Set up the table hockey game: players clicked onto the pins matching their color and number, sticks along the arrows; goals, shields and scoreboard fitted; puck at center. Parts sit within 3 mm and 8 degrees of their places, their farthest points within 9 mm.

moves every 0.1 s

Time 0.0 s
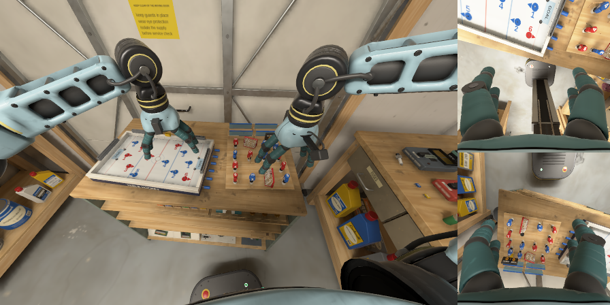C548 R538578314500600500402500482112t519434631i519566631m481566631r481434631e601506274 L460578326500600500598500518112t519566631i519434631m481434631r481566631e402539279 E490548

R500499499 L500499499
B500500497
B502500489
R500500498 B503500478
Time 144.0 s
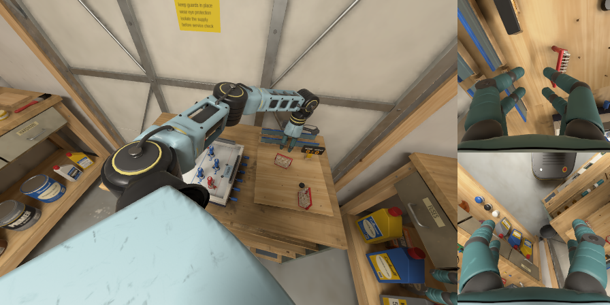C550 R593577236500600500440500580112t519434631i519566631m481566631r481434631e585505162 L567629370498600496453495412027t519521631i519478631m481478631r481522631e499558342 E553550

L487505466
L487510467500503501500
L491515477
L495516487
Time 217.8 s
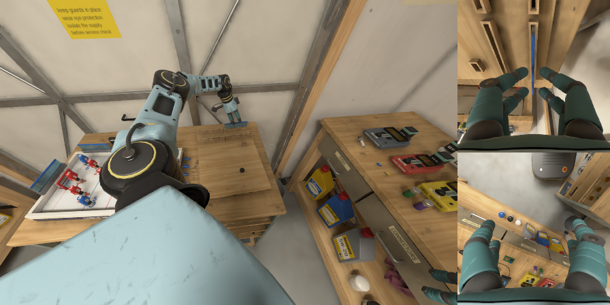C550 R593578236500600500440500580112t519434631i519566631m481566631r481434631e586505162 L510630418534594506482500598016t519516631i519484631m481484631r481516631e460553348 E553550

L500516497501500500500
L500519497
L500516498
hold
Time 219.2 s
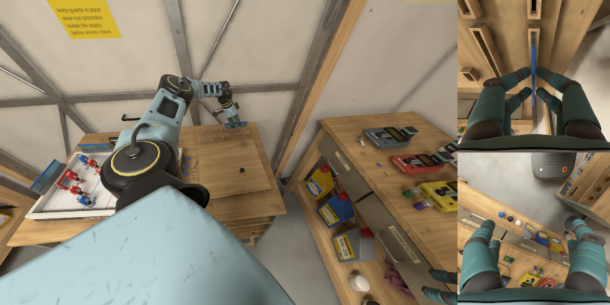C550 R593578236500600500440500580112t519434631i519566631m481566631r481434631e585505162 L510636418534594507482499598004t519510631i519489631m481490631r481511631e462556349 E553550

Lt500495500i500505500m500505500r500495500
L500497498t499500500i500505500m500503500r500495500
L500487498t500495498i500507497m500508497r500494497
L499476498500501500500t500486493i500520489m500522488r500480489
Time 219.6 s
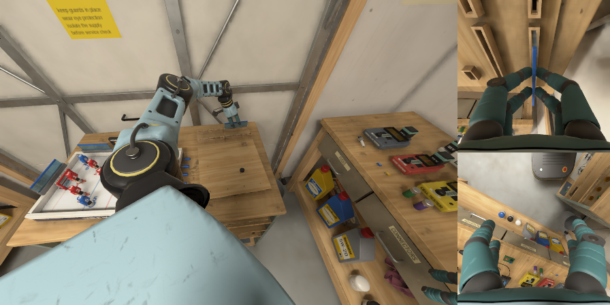C550 R593578236500600500440500580112t519434631i519566631m481566631r481434631e585505162 L510635417533594507482499598000t518508631i519492631m481492632r481508631e461556348 E553550

L496468494500503501500t500477486i500531478m500533477r500468478
L491467488501506502500t500475484i500534475m500535473r500465474
L482468475501514503500
L471470462502521504500t500477485m500534474
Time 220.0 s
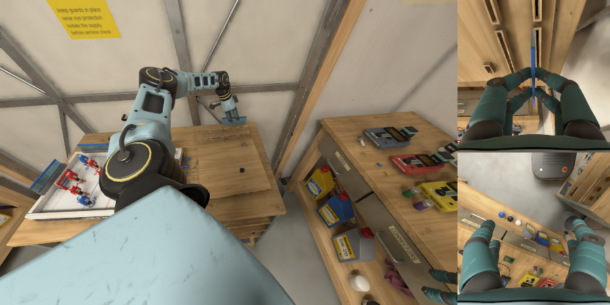C550 R593578236500600500440500580112t519434631i519566631m481566631r481434631e585505162 L506624413532595505492498600000t519506630i519493630m481493631r481507630e453551347 E553550

L462475451501528505500
L456480444501532506500
L454486441501535506500
L454489440500536505500
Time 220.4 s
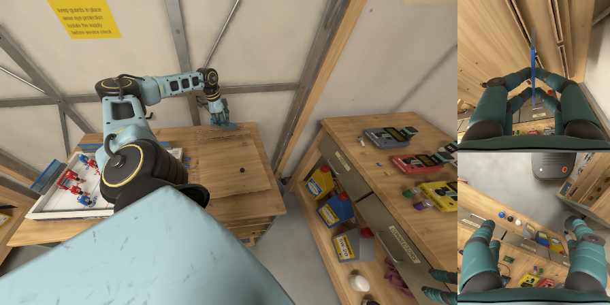C550 R593578236500600500440500580112t519434631i519566631m481566631r481434631e586505162 L492617394526597497528496596000t519506630i519493630m481493631r481507630e433553338 E553550

L454492440499536504500e457521464
L453493440498536504500
L453495440497536503500
L453496440496536502500
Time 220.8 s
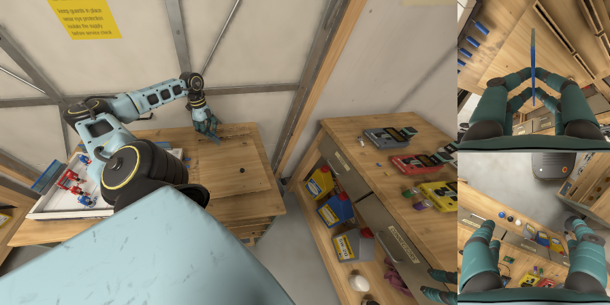C550 R593578236500600500440500580112t519434631i519566631m481566631r481434631e586505162 L476616374518597487565498576000t519506630i519493630m481493631r481507630e418560325 E553550

L452497440496536501500e471513456
L452498439495536500500e474511454
L452499439494536500500e474500451
L453500440493536499500e476480453
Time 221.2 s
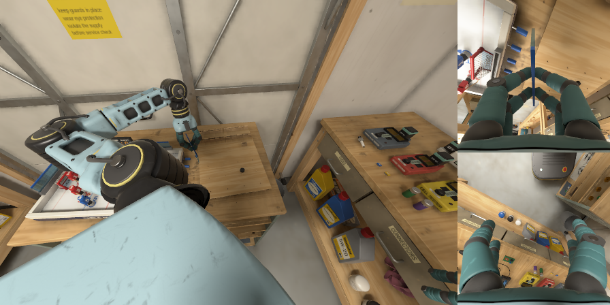C550 R593578237500600500440500580112t519434631i519566631m481566631r481434631e586505162 L460615354511597477590501543000t519506630i519493630m481493631r481507630e408564309 E553550

L454501442493535498500e479462455
L458502446493532497500e484457459
L467506458494525498500e490466468
L478509471495516498500
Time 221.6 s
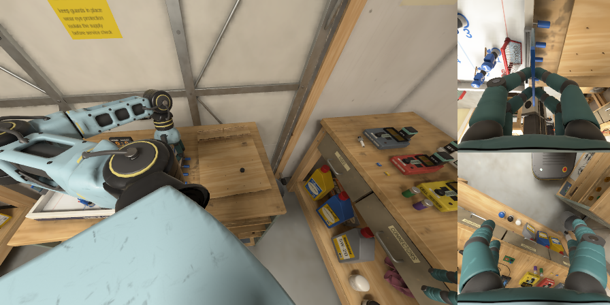C550 R593578237500600500440500580112t519434631i519566631m481566631r481434631e586505163 L447617338504595468600500510000t519506630i519493630m481493631r481507630e403552294 E553550

L488508485497509499500
hold
hold
hold
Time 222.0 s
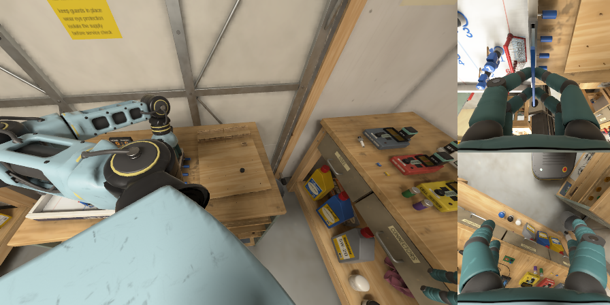C550 R593578237500600500440500580112t519434631i519566631m481566631r481434631e586505162 L445618335502594466600499505000t519506630i519493630m481493631r481507630e402550292 E553550

Lt500478486
hold
L500502499500500501500
L499506499500500502500
L499509499500501502500
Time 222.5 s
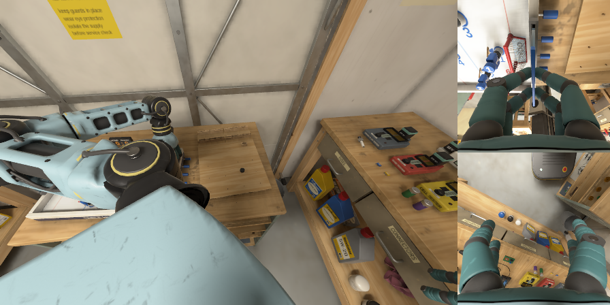C550 R593578237500600500440500580112t519434631i519566631m481566631r481434631e586505163 L445620335501594466600500505000t519506630i519493630m481493631r481507630e402550292 E553550

L499509499500501502500
L500509499
L500509499
L500509499
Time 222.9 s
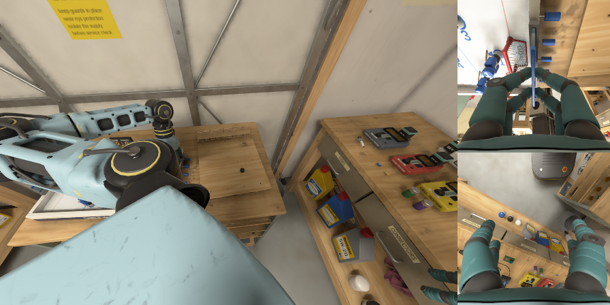C550 R593578237500600500440500580112t519434631i519566631m481566631r481434631e586505162 L445623335500594465600502504000t519506630i519493630m481493631r481507630e402550294 E553550

L500510498
L499511498
L499512498
L499512498
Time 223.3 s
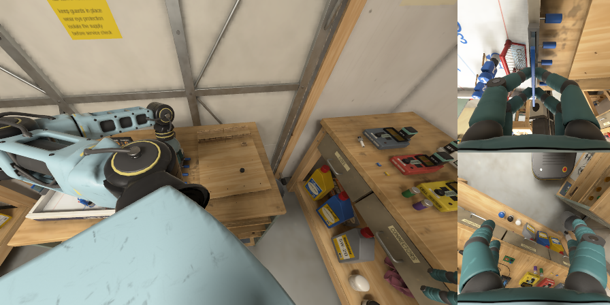C550 R593578237500600500440500580112t519434631i519566631m481566631r481434631e586505162 L445626335500594465600502504000t519506630i519493630m481493631r481507630e403550295 E553550

L500511498e499505500
L500512498
hold
L499509498
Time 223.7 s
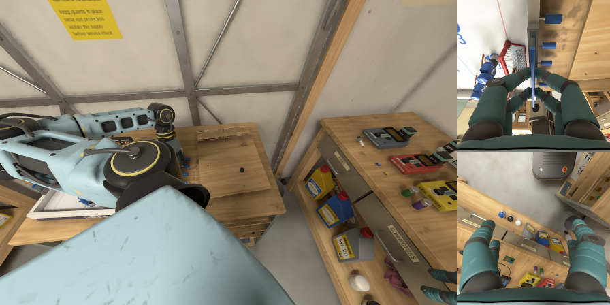C550 R593578237500600500440500580112t519434631i519566631m481566631r481434631e586505164 L445626336499594466600502504000t519506629i519493630m481493630r481506630e402551297 E553550

L499505498
L499502498
hold
hold
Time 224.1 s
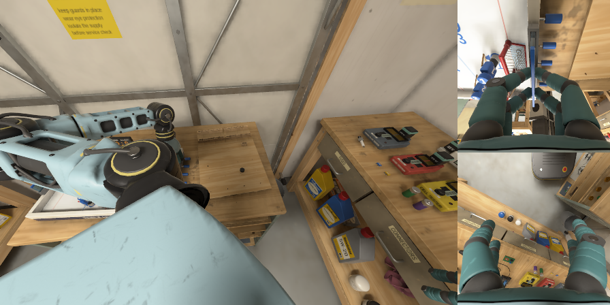C550 R593578237500600500440500580112t519434631i519566631m481566631r481434631e586505163 L445626335500594466600502504000t519506630i519493630m481493630r481506630e403550295 E553550

hold
L499502498t500482490i500527483m500527482r500474483
L499501498t500494497i500510495m500510495r500490495
Lt500501500i500499500m500499500r500501500
L499500498t500503500i500497500m500497500r500503500
Lt500505500i500495500m500495500r500505500
L500498498t500507500i500493500m500493500r500507500
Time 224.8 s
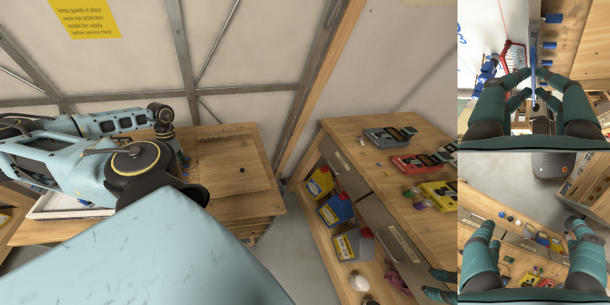C550 R593578237500600500440500580112t519434631i519566631m481566631r481434631e586505162 L445626335500594465600502504005t519510630i519489630m481489630r481511630e403550295 E553550

L500489499t500507501r500507501
L500479499r500505501
L500467499t500502501e498496491
L500460499r500501500e499491492
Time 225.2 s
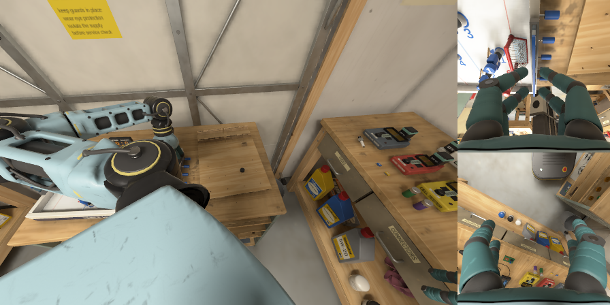C550 R593578237500600500440500580112t519434631i519566631m481566631r481434631e586505162 L445618335500594466600502504016t519516631i519484631m481484631r481516631e402549293 E553550

L500462499e500485495
L500471499e500486497
L500483499e500490498
L500492499
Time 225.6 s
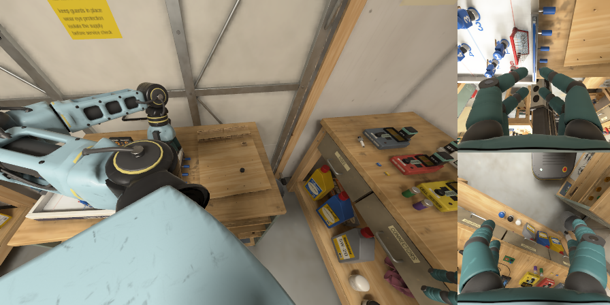C550 R593578237500600500440500580112t519434631i519566631m481566631r481434631e586505163 L445609335500594466600502504016t519516631i519484631m481484631r481516631e402545292 E553550

hold
hold
hold
B500500501
B500498509
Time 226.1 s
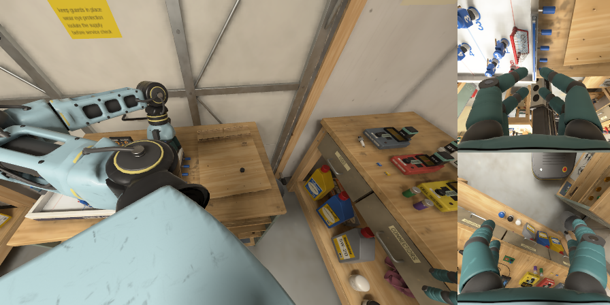C550 R593577237500600500440500580112t519434631i519566631m481566631r481434631e586505162 L445608335500594466600502504016t519516631i519484631m481484631r481516631e402544292 E553550

B500494525
B501489542
B502486556
B502484564
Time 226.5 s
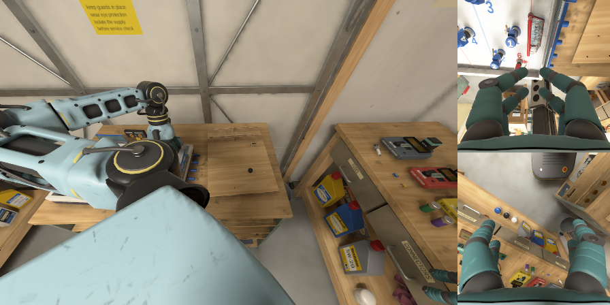C550 R593577236500600500440500580112t519434631i519566631m481566631r481434631e586505162 L445608335500594465600502504016t519516631i519484631m481484631r481516631e403544291 E553550

B501483567
B501484564
B501487556
B501490542
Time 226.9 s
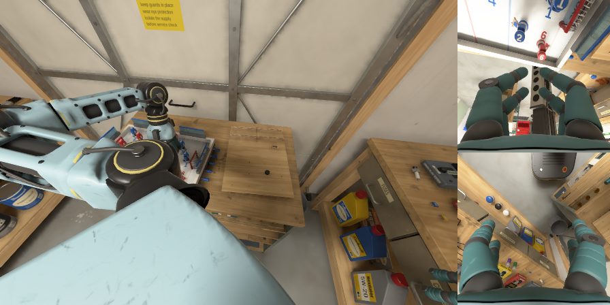C550 R593578237500600500440500580112t519434631i519566631m481566631r481434631e586505163 L445608335500594466600502504016t519516631i519484631m481484631r481516631e402544292 E553550

B501494525
hold
hold
hold
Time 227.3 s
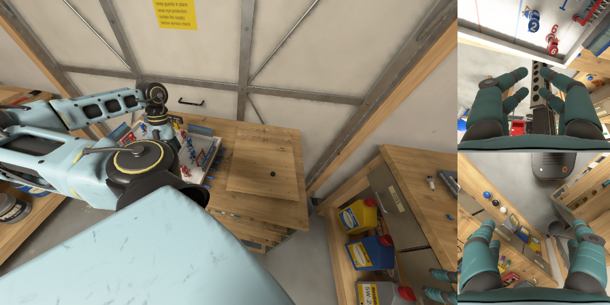C550 R593578237500600500440500580112t519434631i519566631m481566631r481434631e586505163 L445608335500594466600502504016t519516631i519484631m481484631r481516631e402544292 E553550

hold
hold
hold
hold
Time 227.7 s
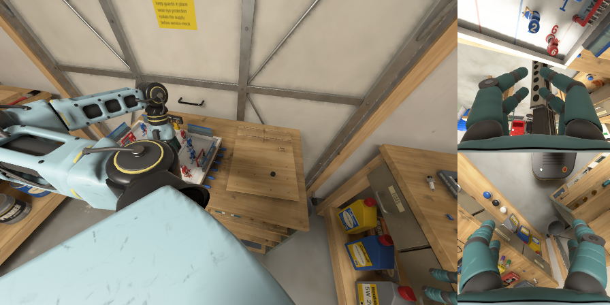C550 R593577237500600500440500580112t519434631i519566631m481566631r481434631e586505162 L445608335500594466600502504016t519516631i519484631m481484631r481516631e402544292 E553550

hold
hold
L514499499501501500500t500506500i500494500m500493500r500506500
L531500500502503499500
L553503500504505499500
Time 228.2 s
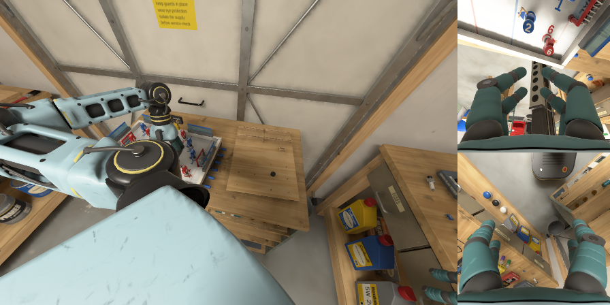C550 R593577237500600500440500580112t519434631i519566631m481566631r481434631e586505162 L447608335499594466600502503021t519519631i519482631m481482631r481518631e403544294 E553550

L568508501505506498500r500503500e514509548
L577511500505507498500t500501500e523511560
L580513500505507497500e531512565
L581514500505508497500e540512568
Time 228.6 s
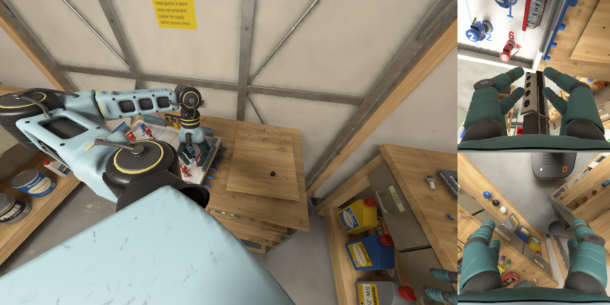C550 R593577237500600500440500580112t519434631i519566631m481566631r481434631e586505162 L470611336498596471600501496028t519522631i519478631m481477631r481522631e409547313 E553550

L581515500506508497500
L580516500506508497500
L580518499506507498500
L580519499506507498500
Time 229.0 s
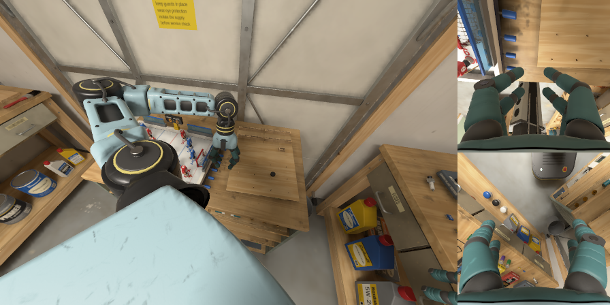C550 R593578237500600500440500580112t519434631i519566631m481566631r481434631e586505162 L500618337497597478599500485028t519522631i519478631m481477631r481522631e428551335 E553550

L580520499506507498500
L579522500506507497500
L578523500506507497500
L576526500506507498500
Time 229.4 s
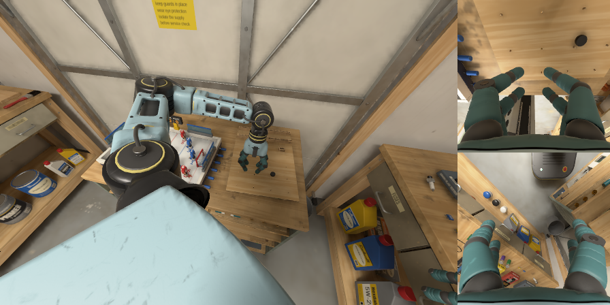C550 R593578236500600500440500580112t519434631i519566631m481566631r481434631e585505162 L527625337496599484597500476028t519522631i519478631m481477631r481523631e454556347 E553550

L570528500506507498500
L555528500505506498500e558511500
L537525500e541510497
L518517500
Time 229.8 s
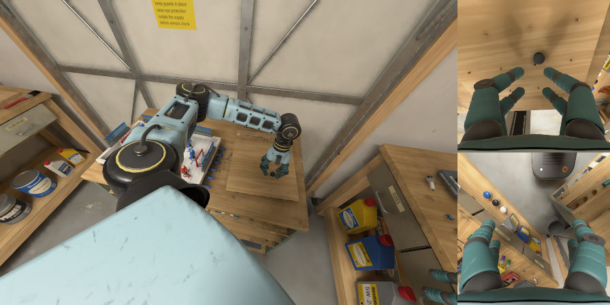C550 R593578236500600500440500580112t519434631i519566631m481566631r481434631e585505162 L547635338496599489595500469028t519522631i519478631m481477631r481523631e475561348 E553550

L507508500
hold
hold
hold
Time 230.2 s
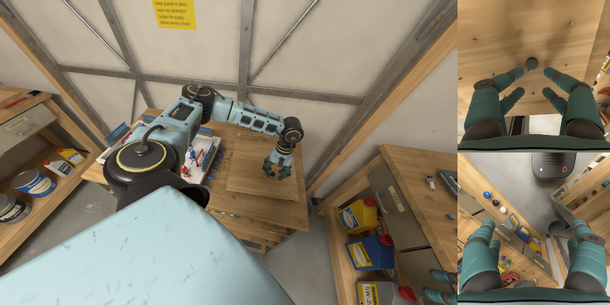C550 R593577236500600500440500580112t519434631i519566631m481566631r481434631e585505162 L549637338497599490595500469028t519522631i519478631m481477631r481523631e477562348 E553550

hold
hold
hold
L498499500
hold
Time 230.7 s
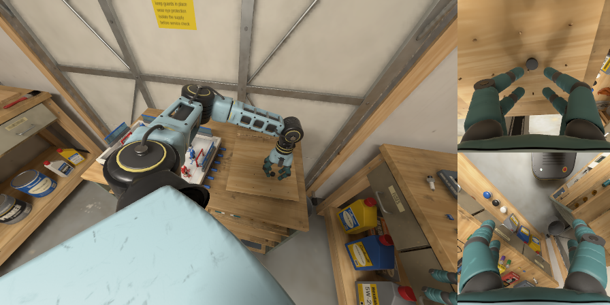C550 R593578236500600500440500580112t519434631i519566631m481566631r481434631e585505162 L549637338497599490595500469028t519522631i519478631m481477631r481523631e477562348 E553550

hold
hold
L499500501491500503500
L499500503482500506500
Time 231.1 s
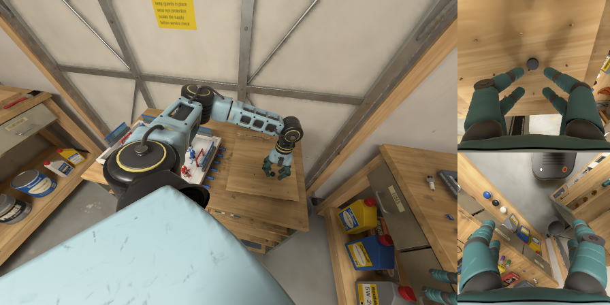C550 R593578236500600500440500580112t519434631i519566631m481566631r481434631e585505162 L549637338496599488595500469028t519522631i519478631m481477631r481523631e477562348 E553550

L500501504473499509500
L501502505469499510500
L500507505468499510500
L500510504471499509500
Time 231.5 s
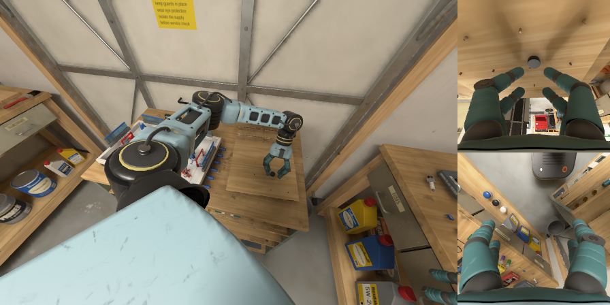C550 R593578236500600500440500580112t519434631i519566631m481566631r481434631e585505162 L549638339486588455595500470028t519522631i519478631m481477631r481523631e485567346 E553550

L499512501479499506500
L499511500488499504500
L499507499
hold
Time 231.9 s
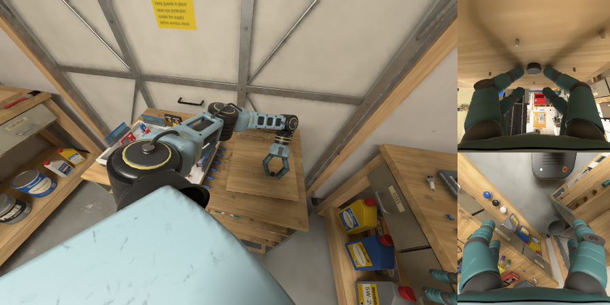C550 R593578236500600500440500580112t519434631i519566631m481566631r481434631e585505162 L549641339481577438596500471028t518522631i519478631m481477631r481523631e494572341 E553550

hold
Li500500501
hold
Li500499501
Lt500496500i500504500m500504500r500495500
hold
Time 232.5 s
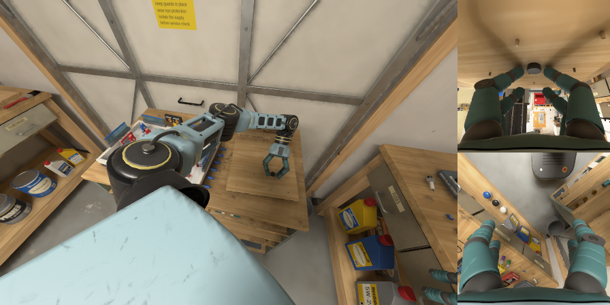C550 R593578236500600500440500580112t519434631i519566631m481566631r481434631e585505162 L549641340481577439596500471028t518522631i519478631m481478631r481522631e495572341 E553550

Lt500495500
Lt500496500i500505500m500504500r500496500
L499502499
Lt500499500i500501500m500500501r500499500
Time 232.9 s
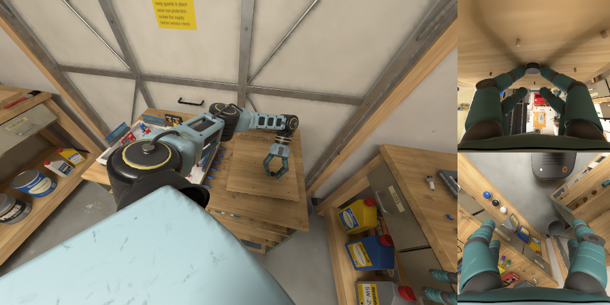C550 R593578236500600500440500580112t519434631i519566631m481566631r481434631e585505162 L549641340481577439596500471021t518517631i519480631m481482631r481517631e495572341 E553550

Lt500497499i500506499m500504499r500495499
Lt500496499m500504499
L499499500
L499493500m500503499r500497499
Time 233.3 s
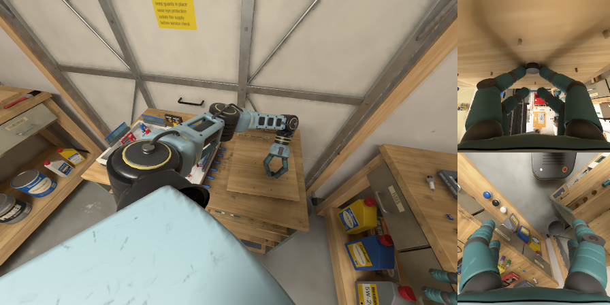C550 R593578236500600500440500580112t519434631i519566631m481566631r481434631e585505162 L549641340481577439596501471018t518516631i519481631m481485630r481513630e495572341 E553550

L496484500500499499500
L491474502501497500500i500505498
L476468505503493500500m500501500
L458464509505488501500
